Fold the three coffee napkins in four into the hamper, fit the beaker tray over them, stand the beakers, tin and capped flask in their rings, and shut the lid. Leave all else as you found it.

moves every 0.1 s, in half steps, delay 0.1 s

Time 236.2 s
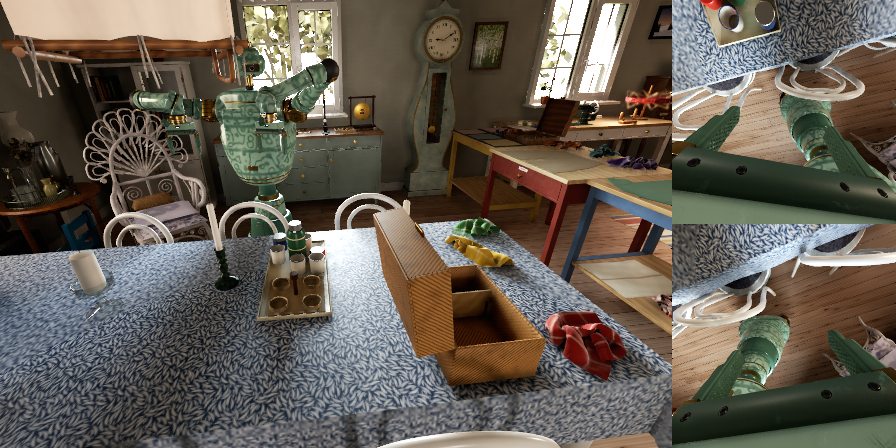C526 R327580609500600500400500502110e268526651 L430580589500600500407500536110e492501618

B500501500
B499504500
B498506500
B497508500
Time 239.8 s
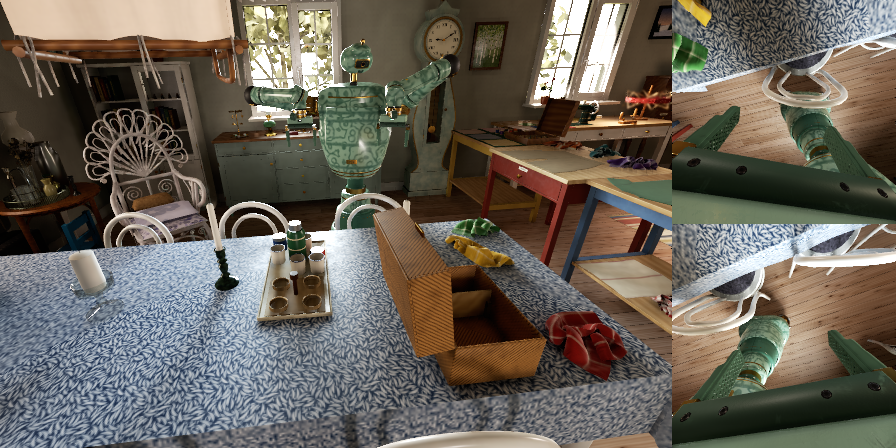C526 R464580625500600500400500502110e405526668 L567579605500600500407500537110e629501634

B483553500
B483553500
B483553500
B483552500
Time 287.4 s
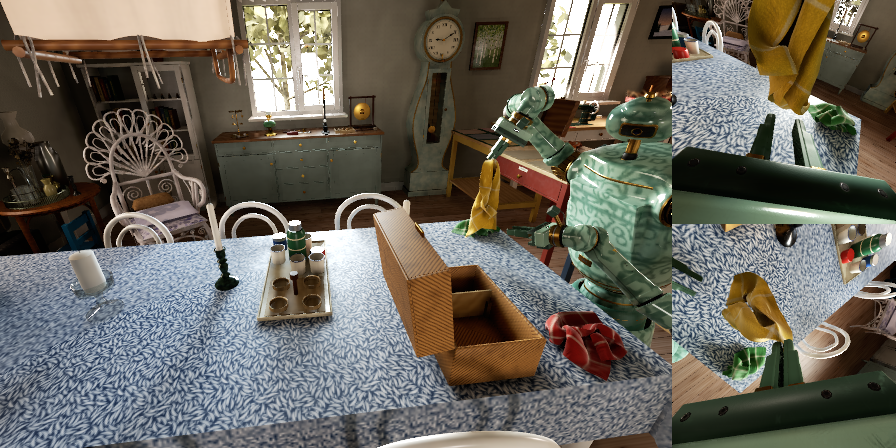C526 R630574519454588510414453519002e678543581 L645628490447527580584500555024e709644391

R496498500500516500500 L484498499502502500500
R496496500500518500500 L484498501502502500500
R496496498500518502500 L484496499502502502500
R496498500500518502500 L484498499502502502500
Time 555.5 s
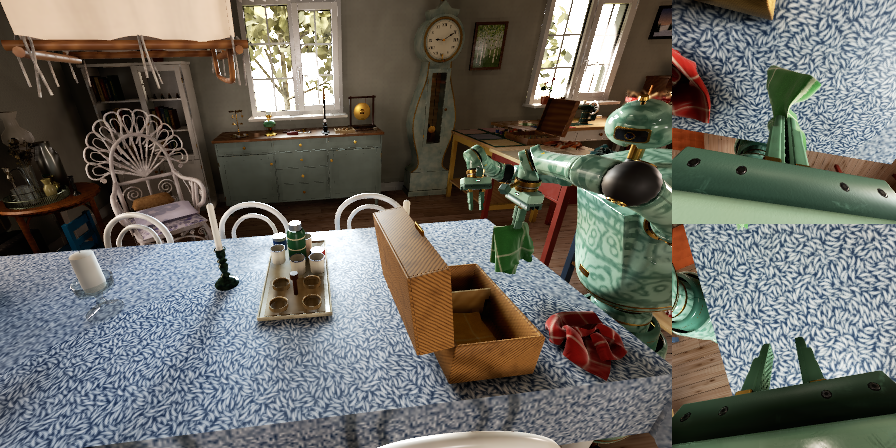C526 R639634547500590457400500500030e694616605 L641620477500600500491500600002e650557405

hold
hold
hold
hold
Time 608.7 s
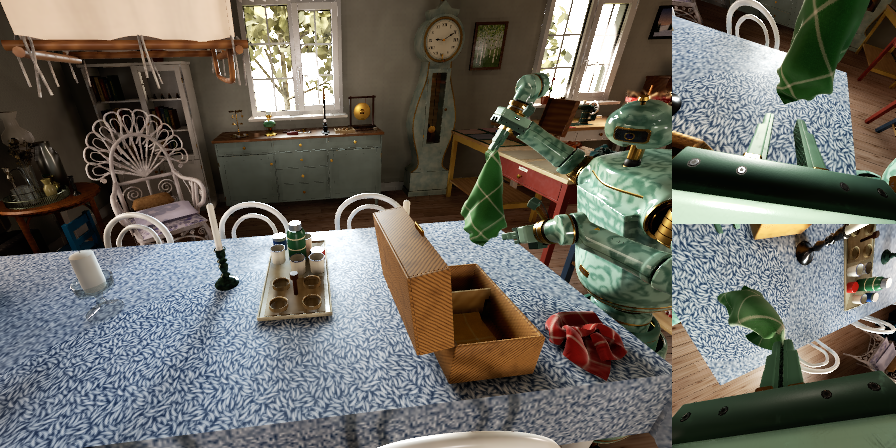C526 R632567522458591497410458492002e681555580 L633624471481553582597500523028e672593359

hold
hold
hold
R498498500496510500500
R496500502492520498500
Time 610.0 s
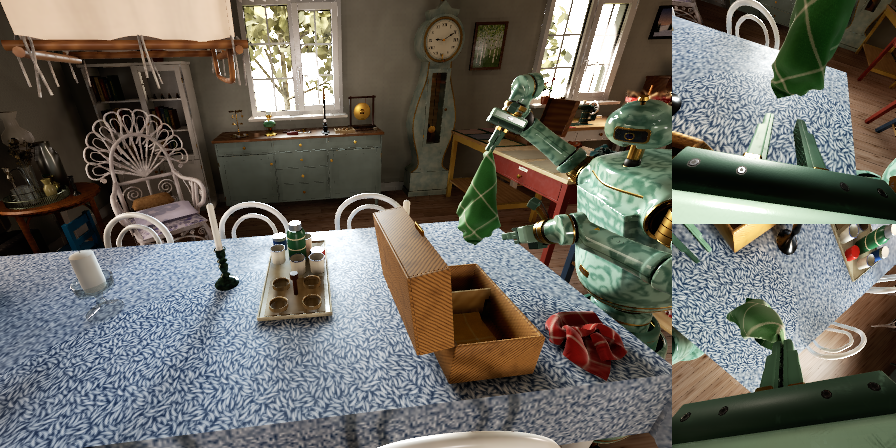C526 R630568524460592498413463532002e683552579 L633624471481553582597500523028e672593359

R496500504490524498500
R496500504490526498500
R496502504490526498500
R496500502490524498500
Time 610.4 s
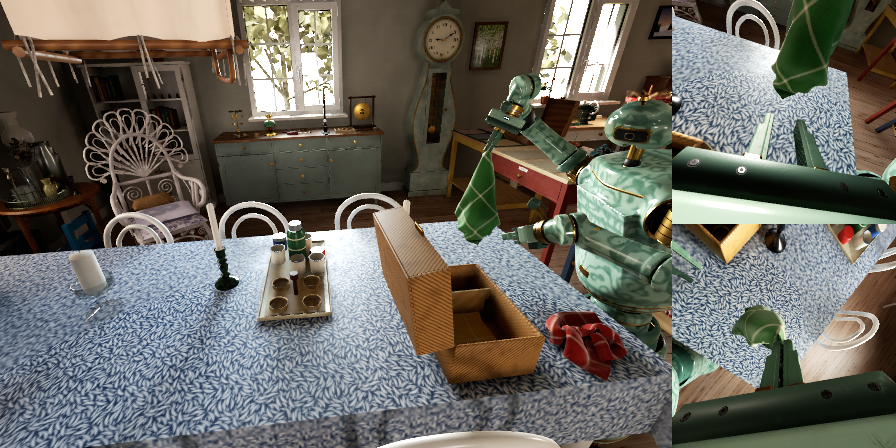C526 R629568524461592499420467550002e685550579 L633624471481553582597500523028e672593359

R496500502490524496500
R496502502490524496500
R496502504492526498500
R498500504494528498500
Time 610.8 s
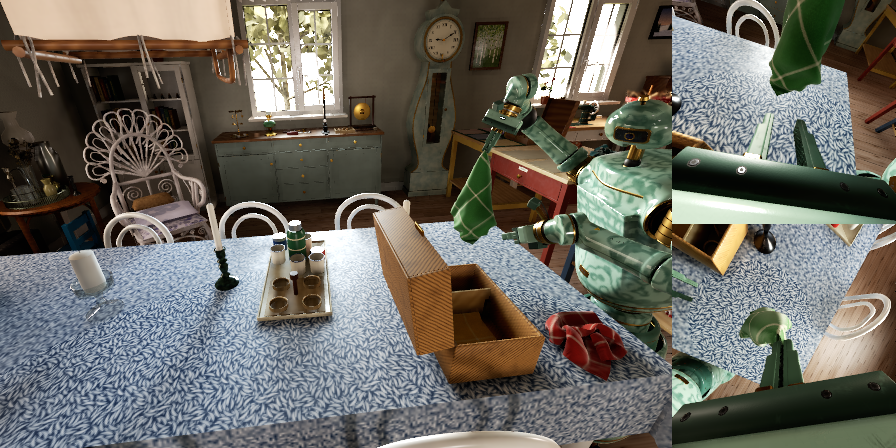C526 R627569525463593499430473566002e685549579 L633624471481553582597500523028e672593359

R498502504494528498500
R496502504494528498500
R496502504492528498500e500496494
R498502504492528498500
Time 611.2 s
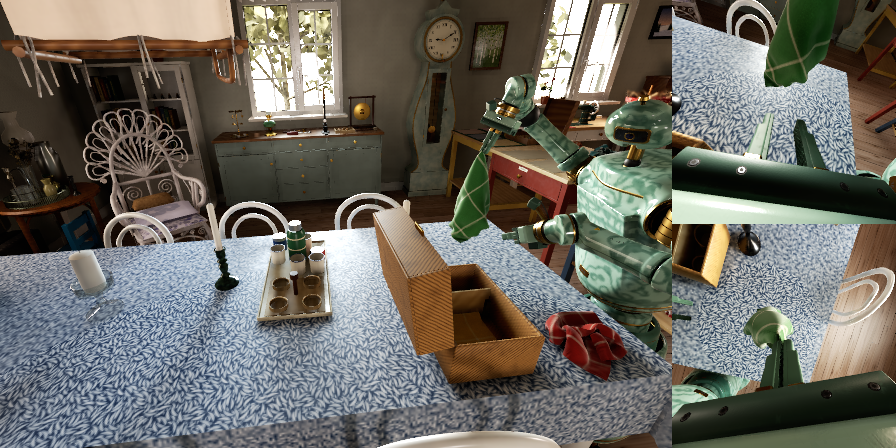C526 R626569526465594502447478582002e687546577 L633624471481553582597500523028e672593359

R496502504494528498500
R496500504494528498500
R498500502494528498500
R498502504492528498500
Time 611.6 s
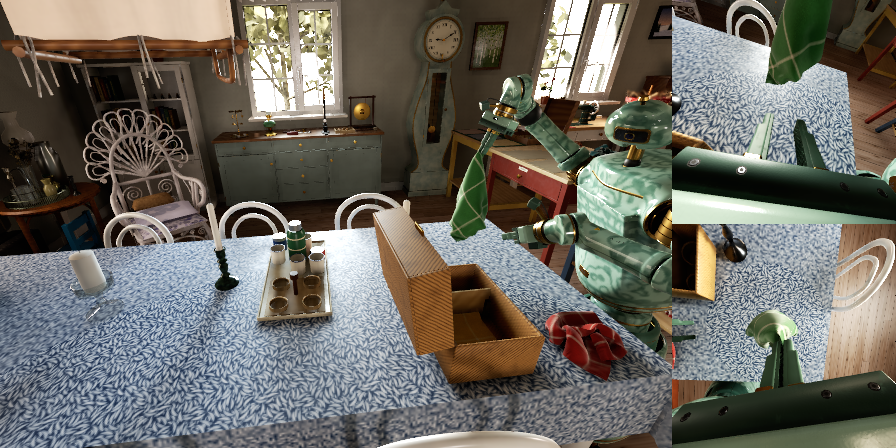C526 R625570527467594505463483591002e687545576 L633624471481553582597500523028e672593359

R496502504492528498500
R496500504494528498500
R498502504494528498500
R498502502494528498500
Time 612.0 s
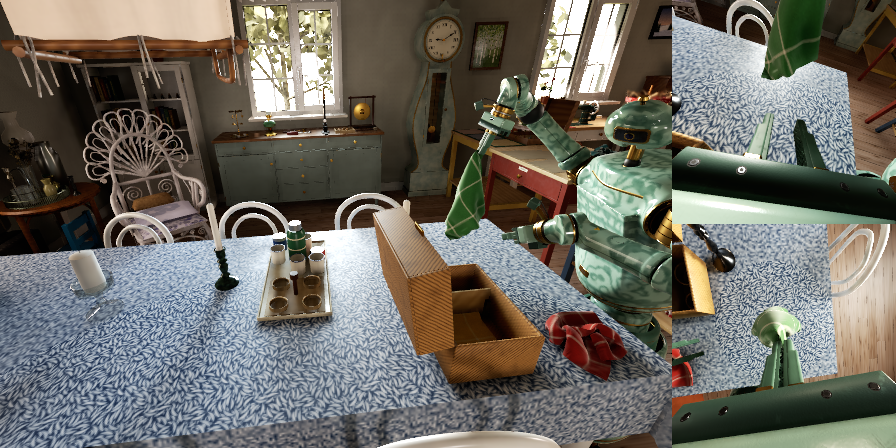C526 R625571528470595507486489598002e688542573 L633624471481553582597500523028e672593359

R496500504494528498500
R496500504494526498500e496500494
R500500502496516498500
R500500502498506500500
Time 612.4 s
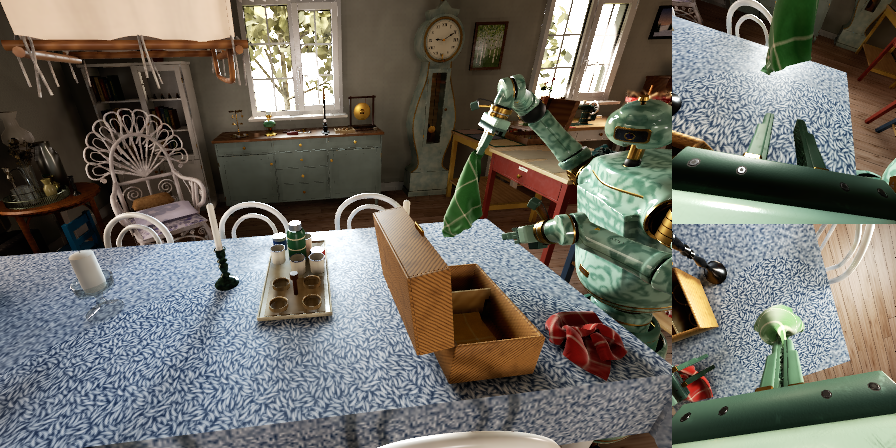C526 R624571528472596508502493600002e688542572 L633623471481553582597500523028e672593359

hold
hold
hold
hold
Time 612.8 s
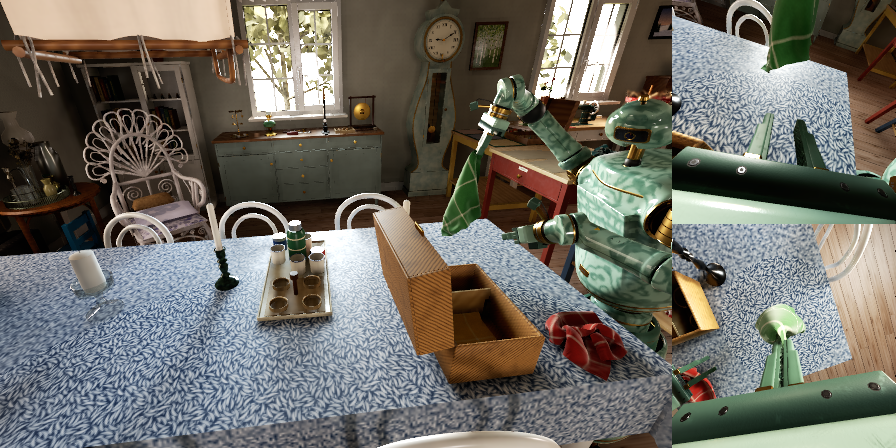C526 R624571528472596508503493600002e688542572 L633624471481553582597500523028e672593359

hold
hold
hold
hold
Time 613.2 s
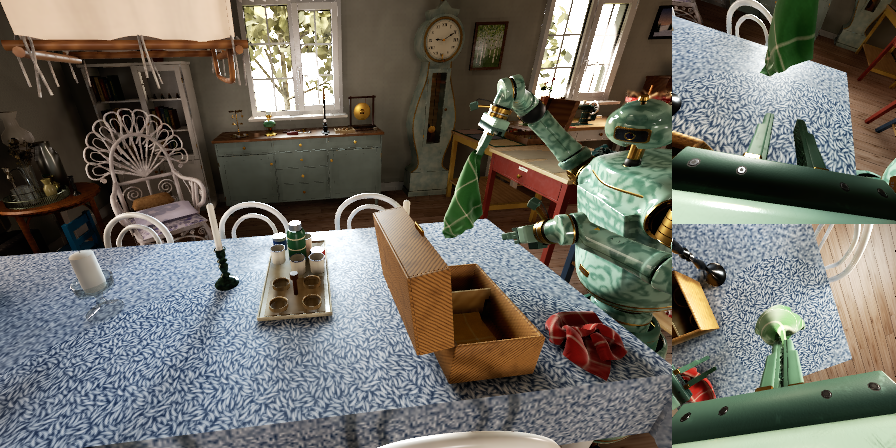C526 R624571528472596508503493600002e688542572 L633624471481553582597500523028e672593359

hold
hold
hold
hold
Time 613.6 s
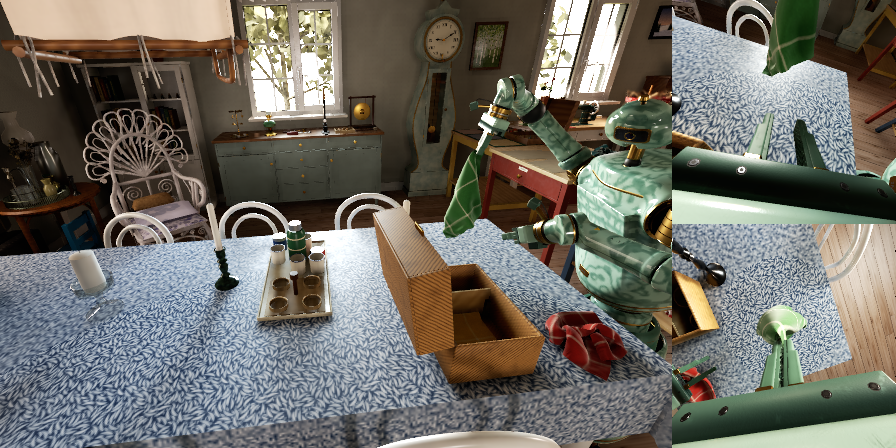C526 R624571528472596508503493600002e688542572 L633624471481553582597500523028e672593359

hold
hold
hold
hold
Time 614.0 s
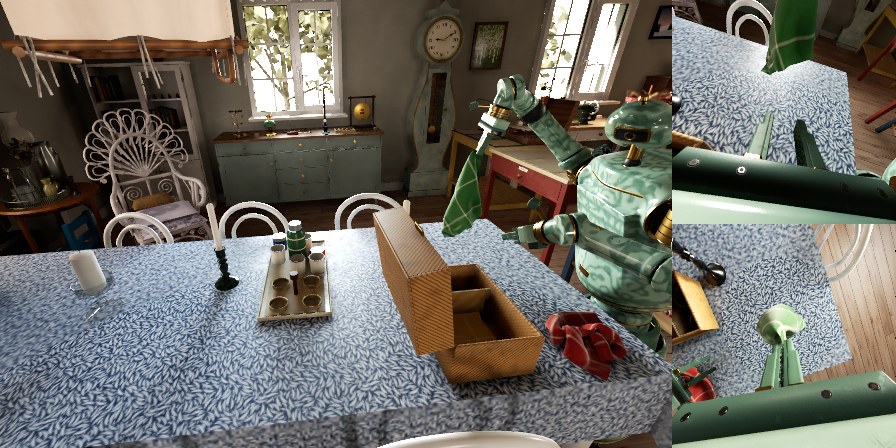C526 R624571528472596508503493600002e688542572 L633624471481553582597500523028e672593359

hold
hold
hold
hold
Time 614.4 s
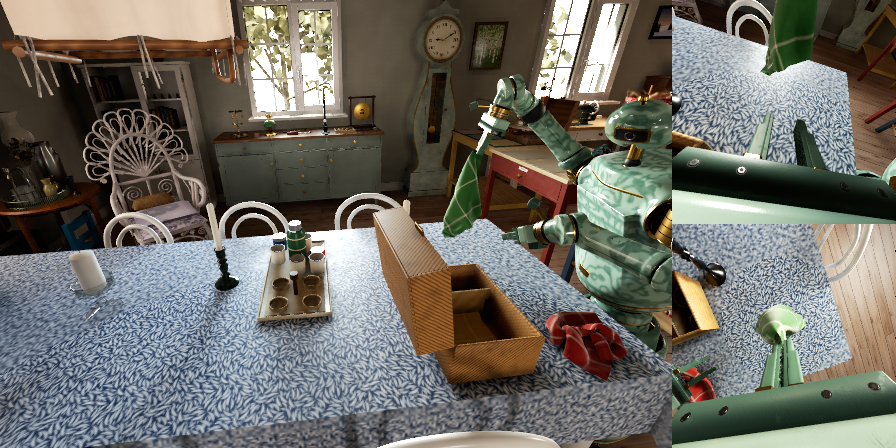C526 R624571528472596508503493600002e688542572 L633624471481553582597500523028e672593359

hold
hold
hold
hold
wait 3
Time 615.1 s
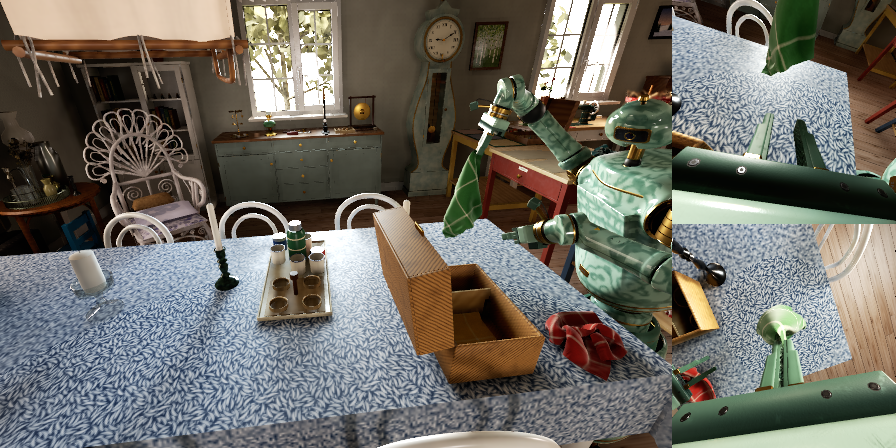C526 R624571528472596508503493600002e688542572 L633624471481553582597500523028e672593359

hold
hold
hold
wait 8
L505504526506498502500
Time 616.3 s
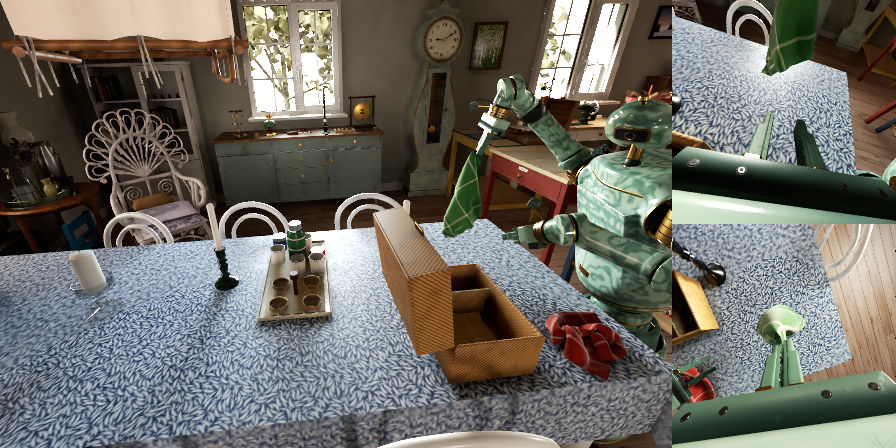C526 R624571528472596508503493600002e688542572 L633624471481553582597500523028e672593359

L510508552514498503500
R502500500 L513510565516498503500
L513510565516498503500
L515508563516500505500
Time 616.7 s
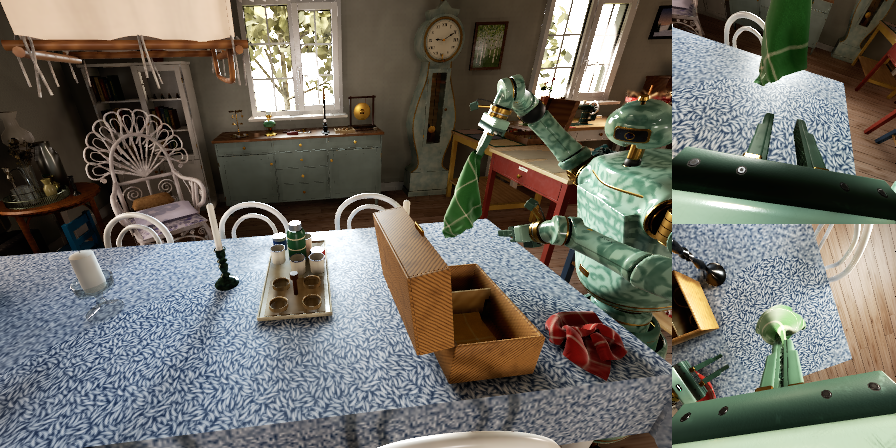C526 R624571528472596508503493600002e688542572 L635626483478544587597500524028e664597365

L515508563518500505500
L513508563518498503500
L513508561518496503500
L514506553518488497500
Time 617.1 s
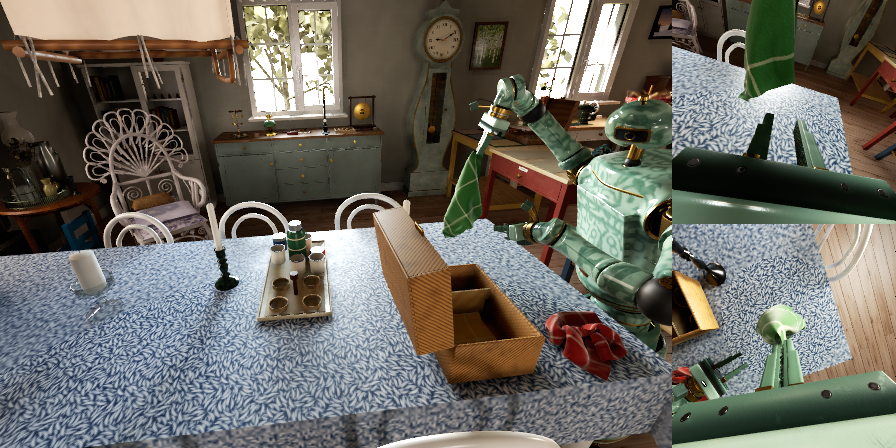C526 R624571528472596508503493600002e688542572 L638628495477534591597500524028e659606371

L514502545520480491500
L514500541521474487500
L514500539521472487500
L514500539521472487500
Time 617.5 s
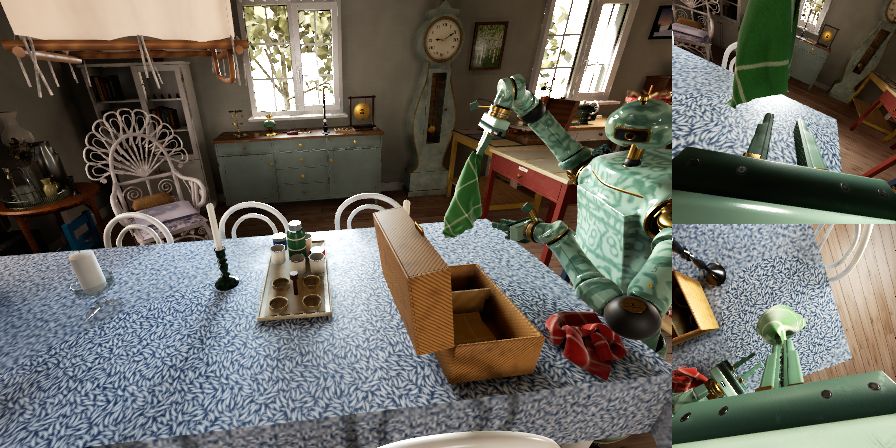C526 R624571528472596508503493600002e688542572 L641628506464522591591487539028e658631385

L514502537521474487500
L514502537521474487500
L512500536521472487500
L505500528520474489500
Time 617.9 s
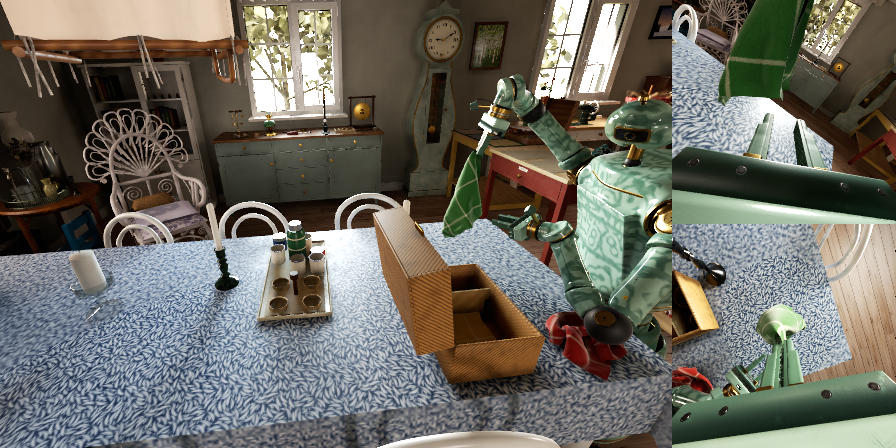C526 R624571528472596508503493600002e688542572 L644629514449513585580471553028e665651402

L499500520518476491500e545554560
L501506518520478489500e549552560
R494500492 L490498492500498500500
hold
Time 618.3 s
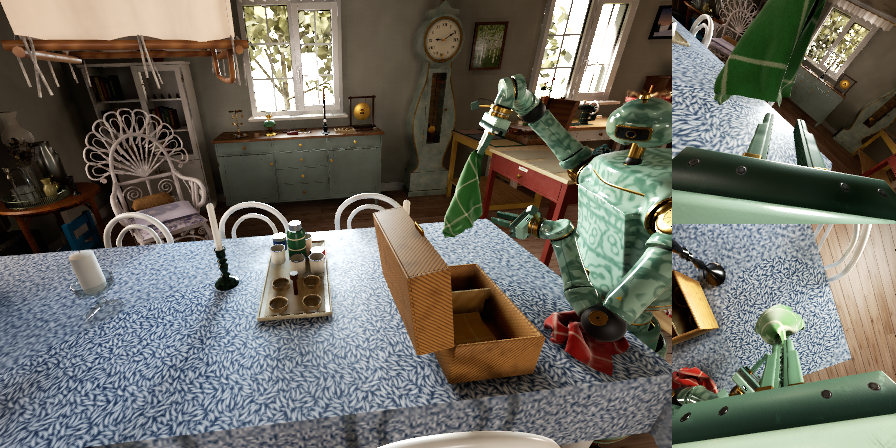C526 R625571529472596507503493600002e688542572 L643628516443510582576469557028e668654405

hold
L496502496
hold
L492504494e496496498
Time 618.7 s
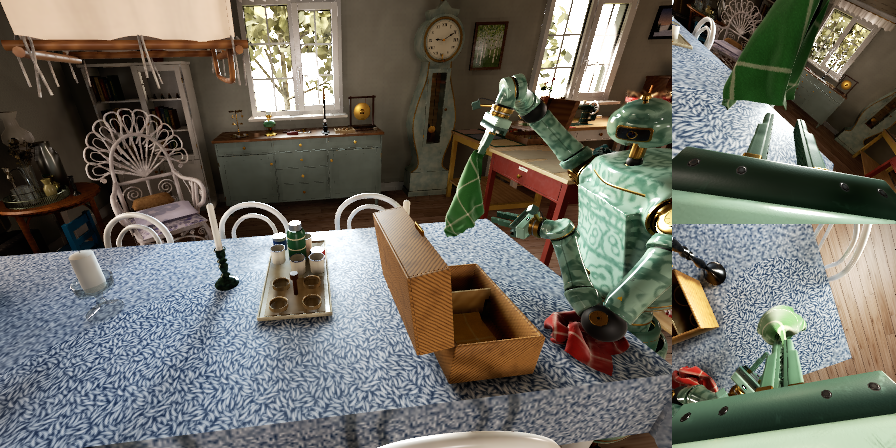C526 R625570529472596507503493600002e688542572 L643627515443510581576470557028e668654405

Le490490496
L492500494500500500500e486486497
R498496496 Le488484497
L502496500
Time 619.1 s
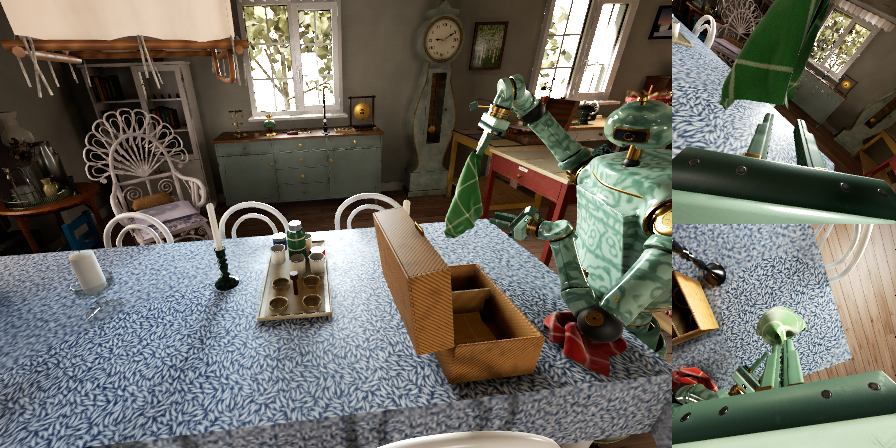C526 R624571528473596508503493600002e688542572 L642628515443510582576469557028e666653405

hold
hold
hold
hold
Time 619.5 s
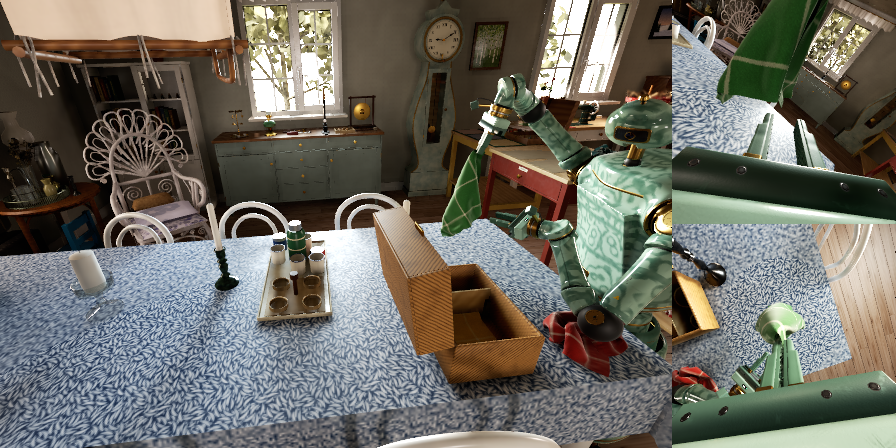C526 R624570528472596508503493600002e688541572 L642628515443510582576469557028e665652405

L502498500
hold
hold
hold
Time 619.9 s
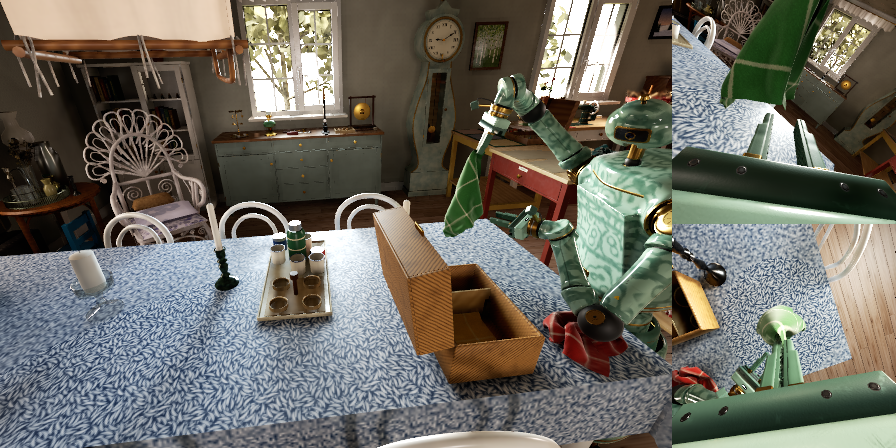C526 R624570528472596508503493600002e688541572 L642627515443510581576469557028e666652405

hold
hold
hold
hold
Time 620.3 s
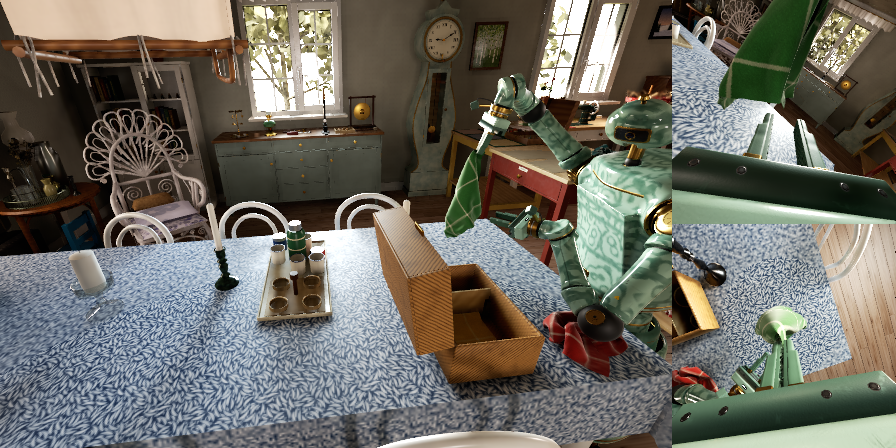C526 R624570528472596508503493600002e688541572 L642627515443510582576469557028e666652405

hold
hold
hold
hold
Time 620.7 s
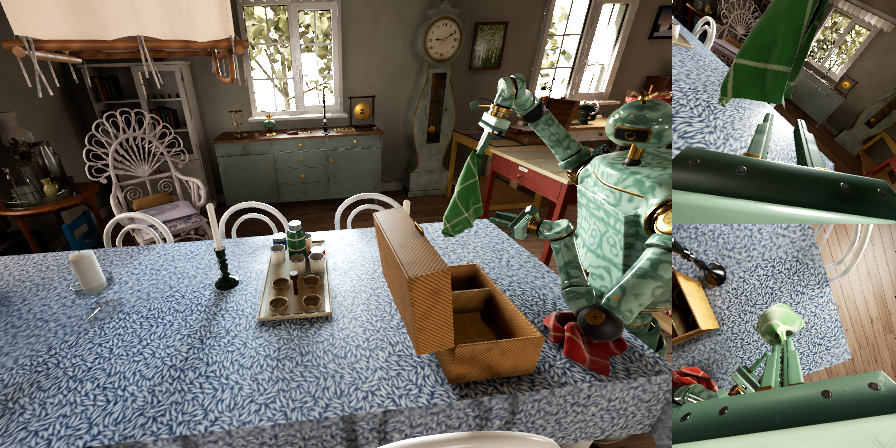C526 R624570528472596508503493600002e688541572 L642627515443510582576469557028e666652405

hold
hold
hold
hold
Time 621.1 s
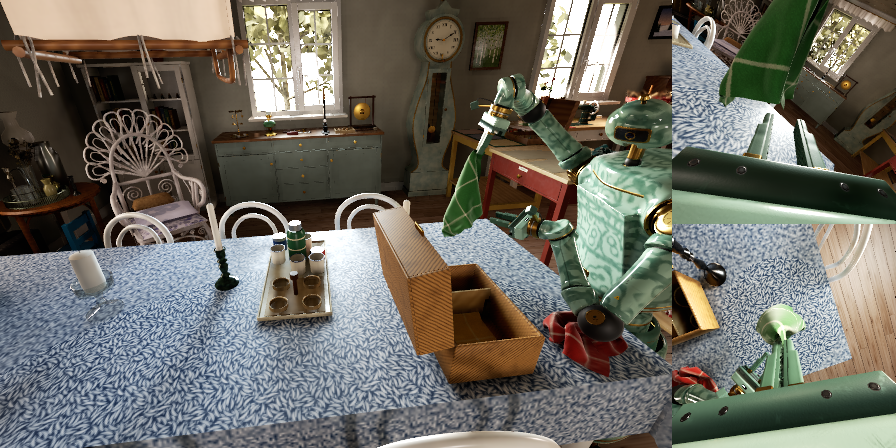C526 R624570528472596508503493600002e688541572 L642627515443510582576469557028e666652405

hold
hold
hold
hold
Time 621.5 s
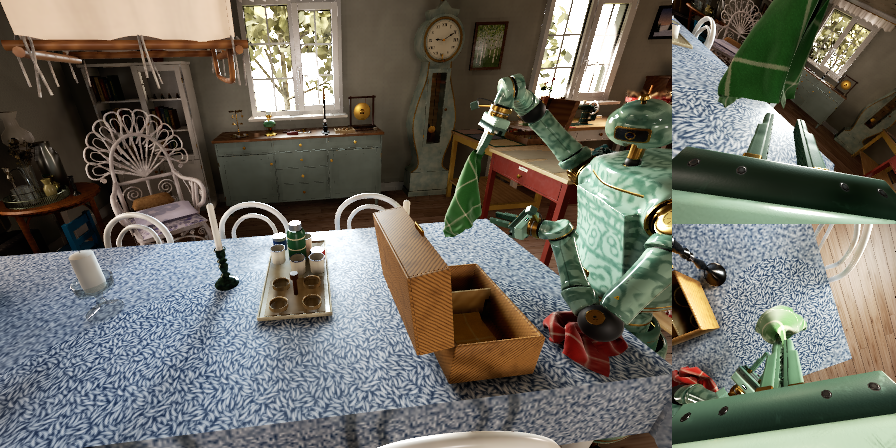C526 R624570528472596508503493600002e688541572 L642627515443510582576469557028e666652405

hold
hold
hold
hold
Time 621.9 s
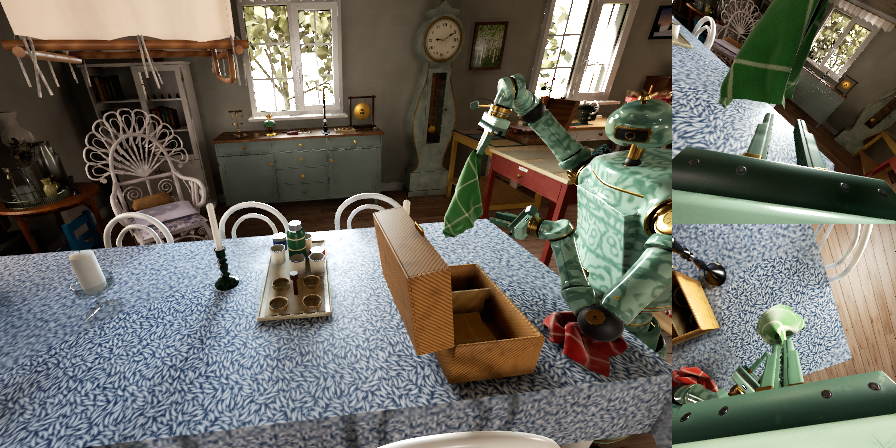C526 R624570528472596508503493600002e688541572 L642627515443510582576469557028e666652405

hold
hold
Le488488497
Le463462490
Le447440486
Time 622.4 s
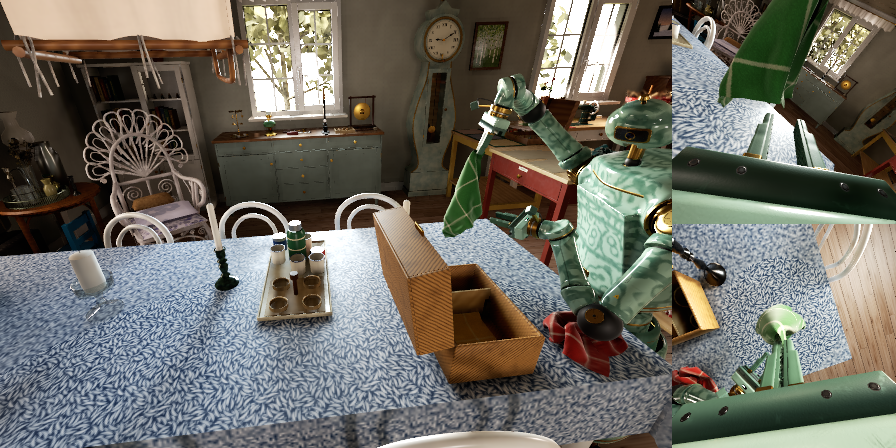C526 R624570528472596508503493600002e688541572 L642628515443510582576469557028e665651404

L500498500e443428489
Le446424492
Le450422496
Le454420502
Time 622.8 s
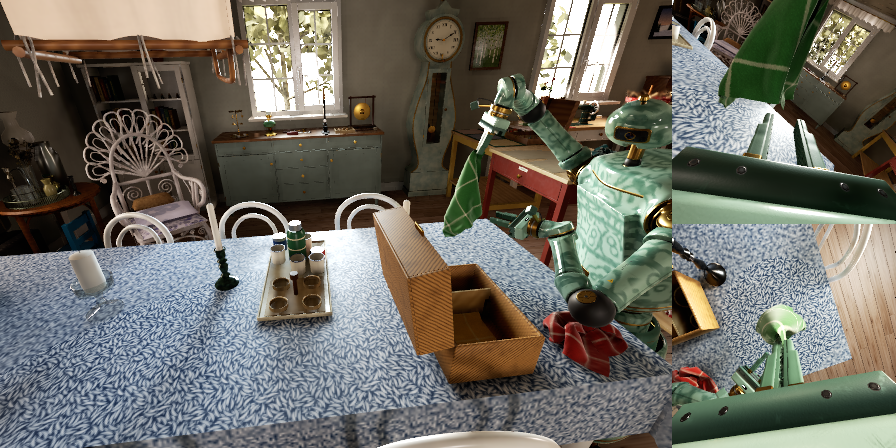C526 R624570528472596508503493600002e688541572 L642628515443510581576469557028e653637402

L502498502e458416508
Le463416514
Le467414518
Le471414521
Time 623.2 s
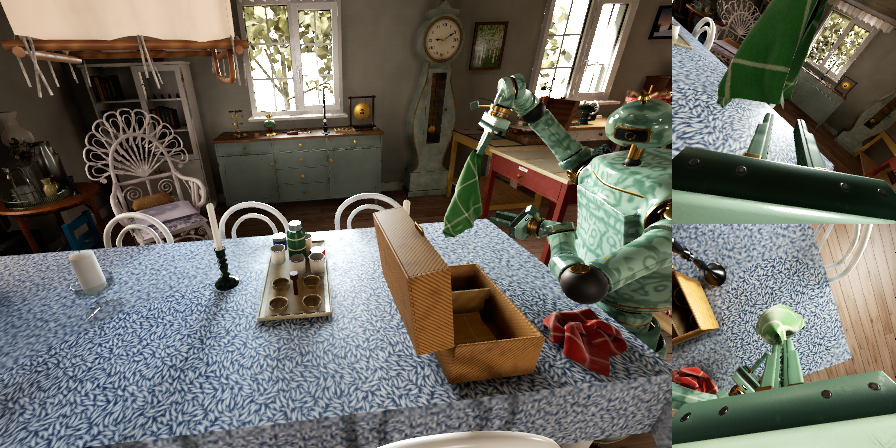C526 R624570528472596508503493600002e688541572 L642628515443510581576469557028e644620404

Le477412527
L502498500500500500500e483426527
Le493460516
hold
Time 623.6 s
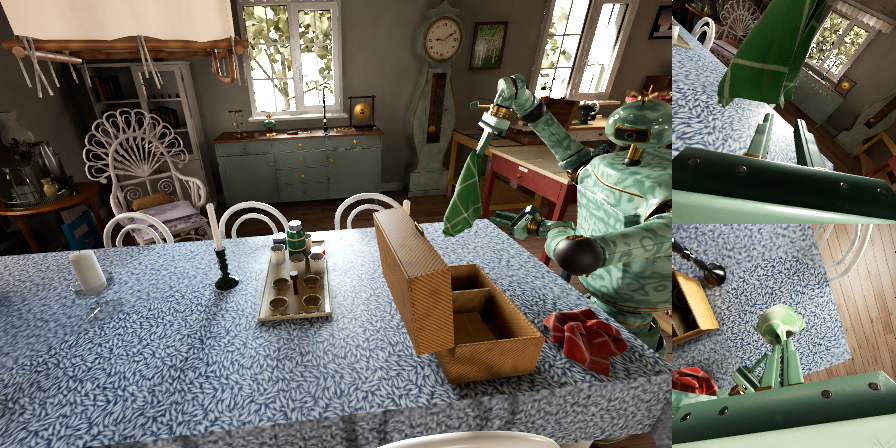C526 R624571528472596508503493600002e688542572 L642628515443510581576469557028e639601409

hold
hold
hold
hold
hold
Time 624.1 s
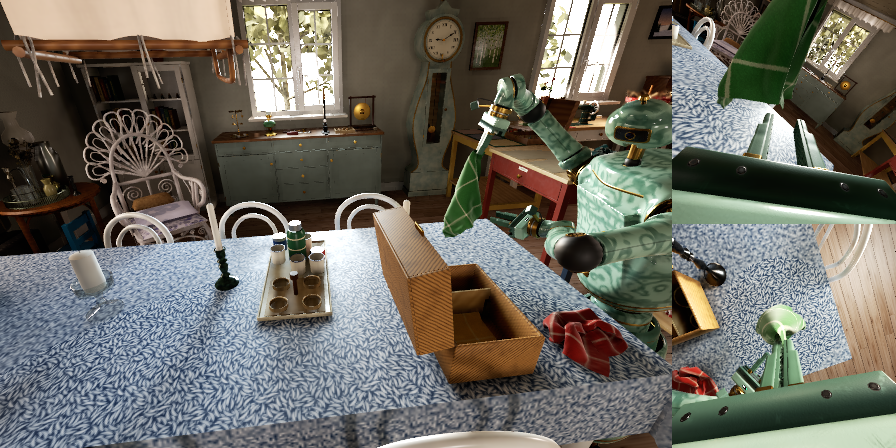C526 R624571528472596508503493600002e688541572 L642628515443510581576469557028e639601410

L494500510
L485502523
L481504527
L485502525
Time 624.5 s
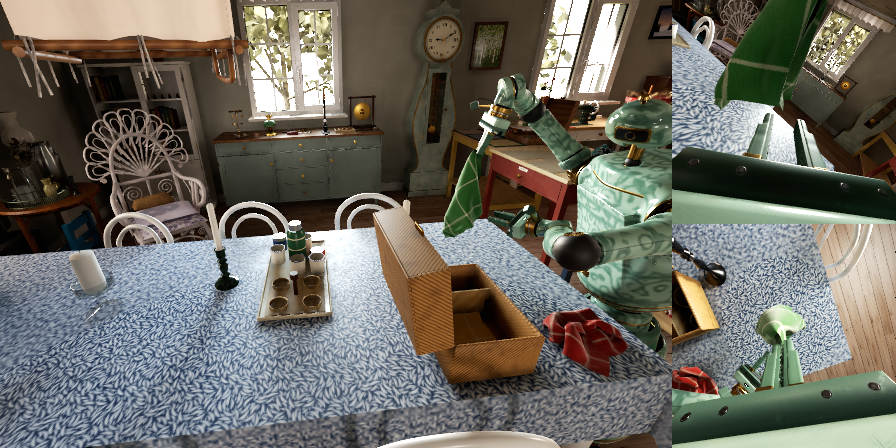C526 R624570528472596508503493600002e688541572 L640628517443510581576469557028e639601411

L491500514
Le498492506
hold
hold
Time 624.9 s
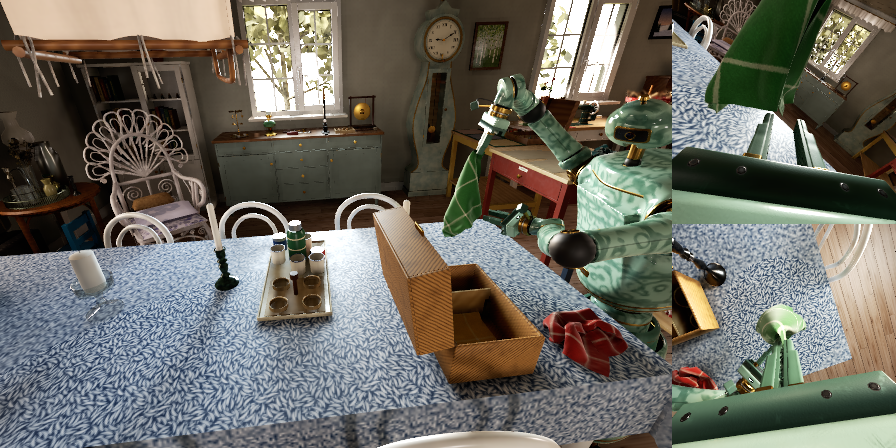C526 R624571528472596508503493600002e688541572 L638628521443510581576469557028e639601414

hold
hold
hold
L494500510
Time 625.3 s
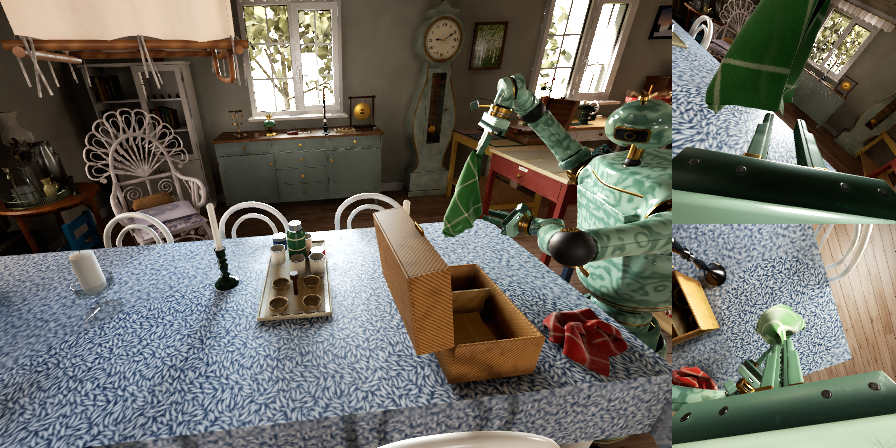C526 R624570528472596508503493600002e688542572 L638628521443510581576469557028e639600414

L485502523
L481504527
L483502523
L491500514
